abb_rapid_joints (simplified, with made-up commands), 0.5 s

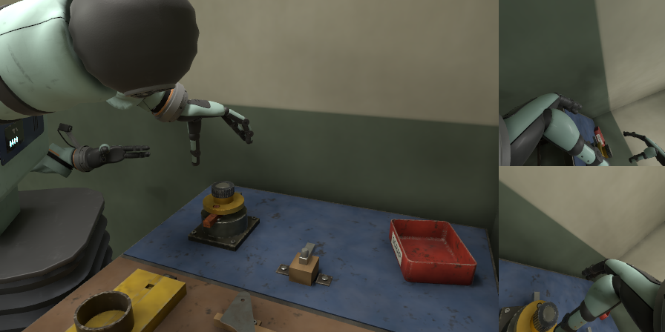R joints 103 52 -86 139 67 -97 136, 423 -26 173, 27 13 -95, 93 23 30, 81, tips 13 -10 103, 18 89 104, 3 90 105. L joints -58 8 -1 141 -54 39 158, 220 210 104, 55 -78 31, -83 -49 24, 81, tips 13 10 103, 18 -89 104, 3 -90 105. Torso joints 234. Camera 378 -669 394, 14 92 -37, 99 -16 -3
T_ROB_R: MoveAbsJ [102.9,52.1,-85.9,138.8,67.3,-96.9,135.6], v10, fine, tool0;
T_ROB_R: g_MoveTo 80.6;
T_ROB_R: Set_thumb [12.7,-10.4,103.3];
T_ROB_R: Set_index [17.8,89.0,104.3];
T_ROB_R: Set_middle [3.4,89.7,105.3];
T_ROB_L: MoveAbsJ [-58.5,8.1,-0.6,140.8,-54.3,39.0,157.8], v10, fine, tool0;
T_ROB_L: g_MoveTo 80.6;
T_ROB_L: Set_thumb [12.7,10.4,103.3];
T_ROB_L: Set_index [17.8,-89.0,104.3];
T_ROB_L: Set_middle [3.4,-89.5,105.2];
Set_torso [233.5];

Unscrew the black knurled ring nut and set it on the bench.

T_ROB_R: MoveAbsJ [102.8,52.2,-85.9,138.8,67.2,-96.9,135.6], v20, fine, tool0;
T_ROB_R: Set_thumb [12.6,-10.3,103.3];
T_ROB_R: Set_middle [3.4,89.6,105.3];
T_ROB_L: Set_thumb [12.7,10.2,103.3];
T_ROB_L: Set_middle [3.4,-89.4,105.3];
